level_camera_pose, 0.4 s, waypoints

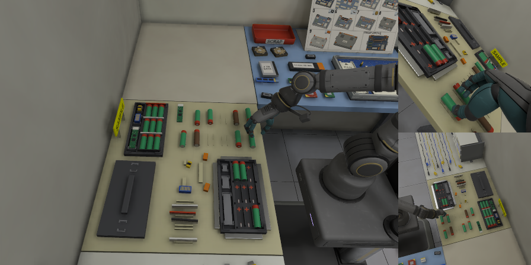R 216 698 594, 0 100 0, -99 0 -15, 24, tips 12 21 104, 20 58 106, 5 58 106. Base. Camera 1558, 3 76 64, 100 -4 0
R554675399500600500401500485024t500500500i500500500m500500500 B500500500

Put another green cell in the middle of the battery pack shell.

R554679402500600500400500502024
